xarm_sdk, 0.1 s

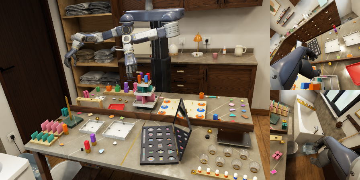R 583 -420 272, 1 0 -100, 94 -34 1, 26, tips 15 26 124, 23 67 126, 6 67 125, -10 40 66, -22 39 60. L 583 177 274, 2 5 -100, -77 -64 -5, 40, tips 15 -19 125, 24 -75 126, 6 -74 125, -10 -40 66, -22 -39 60. Base. Camera 1602 1020 752, -72 -57 -40, -59 80 -9
right.set_servo_cartesian([583.1, -420.1, 271.9, 179.2, -0.1, 70.3])
right.set_gripper_position(230)
right.move_thumb(14.6, 26.1, 124.5)
right.move_index(23.5, 66.8, 125.6)
right.move_middle(6.3, 67.4, 125.3)
right.move_ring(-10.2, 40.3, 66.0)
right.move_little(-21.5, 38.6, 59.6)
left.set_servo_cartesian([583.1, 177.2, 273.6, -177.2, 1.5, -50.3])
left.set_gripper_position(357)
left.move_thumb(14.8, -19.2, 124.7)
left.move_index(24.3, -74.9, 126.0)
left.move_middle(6.0, -74.3, 125.4)
left.move_ring(-9.7, -40.4, 66.1)
left.move_little(-21.6, -38.8, 59.6)
base.move(0.0, 0.0, 0.0)

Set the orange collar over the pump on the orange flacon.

right.set_servo_cartesian([585.2, -420.1, 270.6, 179.3, 0.0, 70.3])
right.move_thumb(14.8, 26.8, 124.5)
right.move_middle(6.2, 67.0, 125.3)
right.move_ring(-10.3, 41.0, 65.2)
right.move_little(-21.3, 38.6, 59.6)
left.set_servo_cartesian([585.0, 177.0, 272.5, -177.3, 1.5, -50.3])
left.set_gripper_position(360)
left.move_thumb(14.8, -19.3, 124.7)
left.move_index(24.3, -75.5, 125.9)
left.move_middle(6.0, -74.6, 125.4)
left.move_ring(-9.8, -40.5, 65.8)
left.move_little(-21.4, -38.7, 59.7)
base.move(23.2, -1.0, 4.8)
